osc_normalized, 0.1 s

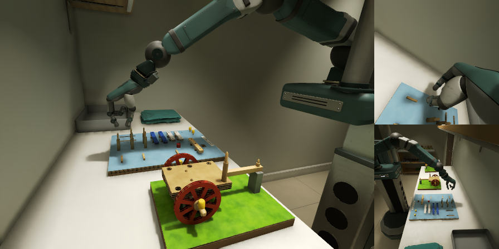R 245 712 144, -1 -1 -100, 28 96 -1, 8, tips 15 30 125, 15 64 126, 7 43 74. Base. Camera -350 731 326, 88 -36 -30, -36 -93 5

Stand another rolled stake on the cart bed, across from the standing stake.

[0.105, 0.020, -0.036, -0.001, -0.001, -0.034, 0.83, 0.000, 0.000, 0.000, 0.000, 0.000, 0.000, 0.000, 0.000, 0.000, 0.000, 0.000, 0.000]
